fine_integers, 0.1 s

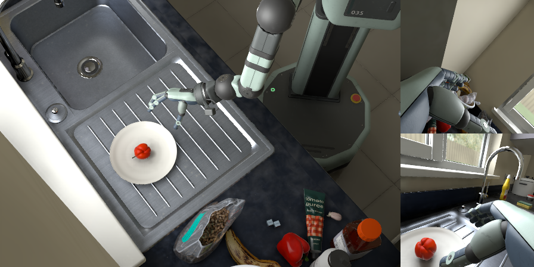R 470 -547 1036, 57 -47 -67, -40 -87 28, 74, tips 13 -4 105, 18 82 106, 3 82 105, -10 83 103. L 536 55 1241, 15 -98 10, -99 -16 -5, 81, tips 13 10 103, 18 -89 104, 3 -89 105, -11 -90 102. Camera 1086 -357 2399, -39 -6 -92, -12 99 -1
47011,-54702,103569,25153,-3914,9646,7404,1284,-433,10458,1800,8243,10560,288,8219,10541,-1039,8255,10251,53567,5505,124125,12213,-10980,14100,8060,1259,1026,10333,1776,-8897,10428,332,-8946,10526,-1057,-9014,10208

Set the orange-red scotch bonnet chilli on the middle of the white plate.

46821,-54529,103884,25162,-3930,9622,7356,1290,-430,10461,1806,8237,10563,293,8240,10540,-1034,8276,10248,53605,5480,124101,12219,-10985,14102,8060,1259,1026,10333,1776,-8897,10428,332,-8946,10526,-1057,-9014,10208
